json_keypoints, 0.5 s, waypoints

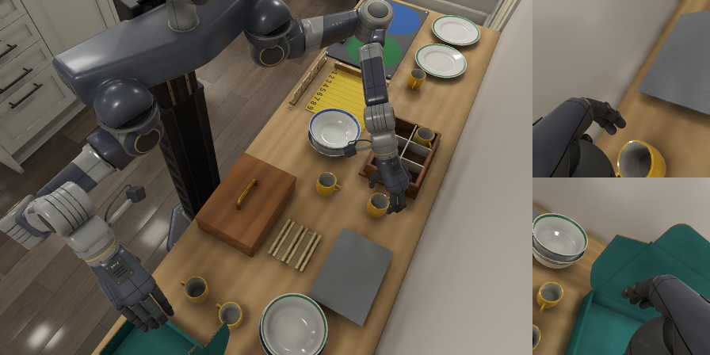R 377 -401 1128, 0 0 -100, 100 0 0, 96, tips 15 -12 123, 21 106 124, 4 106 125, -13 107 122, -28 104 102. L 535 211 947, 0 0 -100, -96 27 0, 74, tips 15 -2 125, 24 -91 125, 6 -91 125, -10 -40 66, -22 -39 60. Base. Camera 690 -391 1877, -38 38 -84, 70 72 0
{"right": {"points": [377.0, -401.5, 1247.7, 318.7, -401.3, 1127.8, 434.7, -401.3, 1127.5], "thumb": [14.9, -12.0, 123.1], "index": [21.1, 105.6, 124.2], "middle": [3.9, 106.3, 125.3], "ring": [-12.6, 106.7, 121.6], "little": [-28.1, 104.4, 102.2]}, "left": {"points": [534.8, 211.4, 1067.0, 489.9, 223.8, 947.0, 580.3, 198.9, 947.1], "thumb": [14.7, -2.1, 124.6], "index": [23.7, -90.9, 125.5], "middle": [6.0, -90.9, 125.3], "ring": [-9.9, -40.2, 66.0], "little": [-21.6, -38.7, 59.7]}, "base": [0.0, 0.0, 0.000]}

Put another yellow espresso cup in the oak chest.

{"right": {"points": [376.9, -401.3, 1247.7, 318.7, -401.2, 1127.9, 434.7, -401.3, 1127.6]}, "left": {"points": [535.0, 213.4, 1035.2, 508.0, 221.1, 915.2, 562.3, 205.7, 915.2], "thumb": [14.7, -15.8, 124.5], "index": [23.7, -76.5, 125.0], "middle": [5.9, -76.4, 124.8], "ring": [-9.9, -40.1, 65.7], "little": [-21.3, -38.6, 59.6]}, "base": [-0.2, 0.0, 0.000]}
